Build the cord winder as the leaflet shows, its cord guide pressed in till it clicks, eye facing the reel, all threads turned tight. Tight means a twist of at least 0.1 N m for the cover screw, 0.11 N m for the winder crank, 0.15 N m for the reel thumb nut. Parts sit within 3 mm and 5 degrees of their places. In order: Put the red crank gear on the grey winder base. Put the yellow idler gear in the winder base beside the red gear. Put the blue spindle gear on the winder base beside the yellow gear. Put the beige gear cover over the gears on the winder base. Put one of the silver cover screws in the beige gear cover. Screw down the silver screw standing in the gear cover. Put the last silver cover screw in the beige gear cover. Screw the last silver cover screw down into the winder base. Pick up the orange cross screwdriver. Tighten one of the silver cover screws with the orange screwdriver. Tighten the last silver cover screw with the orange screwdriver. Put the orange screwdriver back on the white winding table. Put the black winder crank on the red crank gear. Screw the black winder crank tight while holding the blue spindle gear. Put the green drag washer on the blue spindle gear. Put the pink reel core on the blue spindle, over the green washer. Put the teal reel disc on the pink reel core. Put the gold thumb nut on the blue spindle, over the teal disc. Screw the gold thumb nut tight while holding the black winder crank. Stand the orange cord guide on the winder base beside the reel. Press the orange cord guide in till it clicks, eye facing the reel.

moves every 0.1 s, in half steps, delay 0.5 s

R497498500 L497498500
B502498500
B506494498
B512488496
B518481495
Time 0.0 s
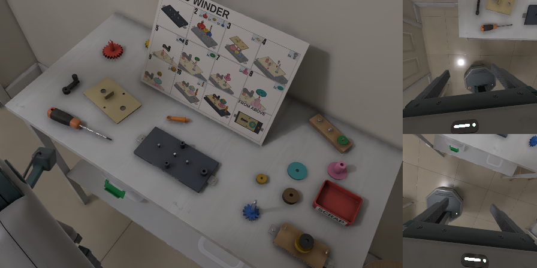C557 R443657287500600500592500461128e495611224 L359636371500600500592500461128e276586374

L504500499 B523474494
B528468492
B533464490
B537460489
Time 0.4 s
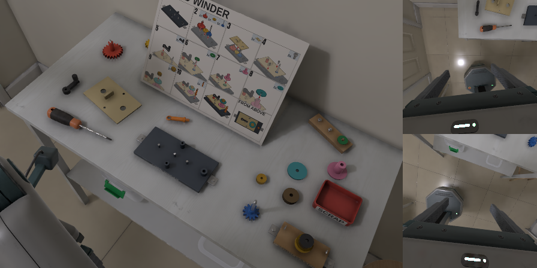C557 R447656288500600500592500460128e498611224 L364636372500600500592500460128e280586376

B541456488
R499498498 B544452487
B546450487
B547448486
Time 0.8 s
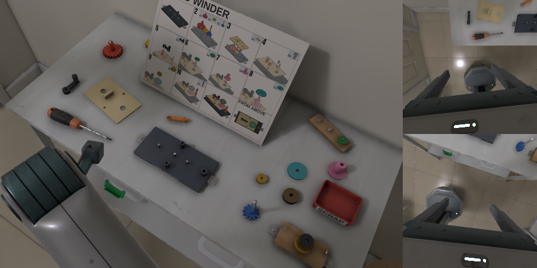C557 R464657290500600500591500458128e514611226 L382636377500600500591500458128e300587382

B547447486
B547447486
B547449486
B546450486
